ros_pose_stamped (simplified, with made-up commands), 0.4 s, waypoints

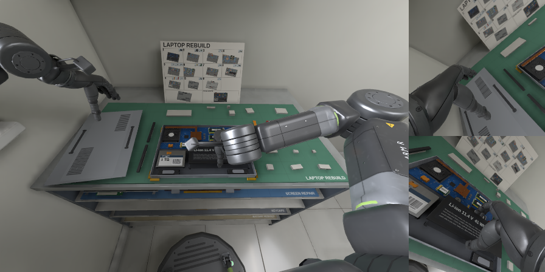R 401 -132 50, 3 0 -100, 98 -17 3, 73, tips 15 3 125, 24 90 126, 6 91 125, -10 42 56, -22 42 51. L 577 224 171, 0 0 -100, -97 26 0, 96, tips 15 12 123, 21 -106 124, 4 -106 125, -13 -107 122, -28 -104 102. Base. Head -11 41. Camera 134 -17 459, 65 -15 -74, -20 -98 2
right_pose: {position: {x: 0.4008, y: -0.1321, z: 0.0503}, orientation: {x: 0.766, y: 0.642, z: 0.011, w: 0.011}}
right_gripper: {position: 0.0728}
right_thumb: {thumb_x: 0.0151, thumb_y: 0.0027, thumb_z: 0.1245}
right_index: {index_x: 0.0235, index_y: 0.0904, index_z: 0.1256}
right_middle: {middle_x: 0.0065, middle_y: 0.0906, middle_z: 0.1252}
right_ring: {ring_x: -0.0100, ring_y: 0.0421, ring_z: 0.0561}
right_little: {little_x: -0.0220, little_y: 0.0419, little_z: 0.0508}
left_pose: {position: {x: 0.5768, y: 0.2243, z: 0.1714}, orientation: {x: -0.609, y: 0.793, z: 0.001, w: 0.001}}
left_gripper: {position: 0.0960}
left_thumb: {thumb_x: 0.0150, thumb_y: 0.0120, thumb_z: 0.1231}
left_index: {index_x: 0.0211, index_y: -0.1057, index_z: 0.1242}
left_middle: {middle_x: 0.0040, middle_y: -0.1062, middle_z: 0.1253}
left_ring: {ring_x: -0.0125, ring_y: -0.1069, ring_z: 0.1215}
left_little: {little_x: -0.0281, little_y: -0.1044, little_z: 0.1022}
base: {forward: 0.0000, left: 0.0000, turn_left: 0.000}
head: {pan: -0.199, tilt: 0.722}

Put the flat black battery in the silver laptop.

right_pose: {position: {x: 0.3949, y: -0.1348, z: 0.0373}, orientation: {x: 0.767, y: 0.642, z: 0.007, w: 0.010}}
right_gripper: {position: 0.0578}
right_thumb: {thumb_x: 0.0160, thumb_y: 0.0230, thumb_z: 0.1238}
right_index: {index_x: 0.0228, index_y: 0.0802, index_z: 0.1257}
right_middle: {middle_x: 0.0064, middle_y: 0.0813, middle_z: 0.1242}
right_ring: {ring_x: -0.0105, ring_y: 0.0416, ring_z: 0.0568}
right_little: {little_x: -0.0213, little_y: 0.0411, little_z: 0.0512}
left_pose: {position: {x: 0.5773, y: 0.2245, z: 0.1708}, orientation: {x: -0.609, y: 0.793, z: 0.001, w: 0.001}}
base: {forward: 0.0001, left: 0.0000, turn_left: 0.000}
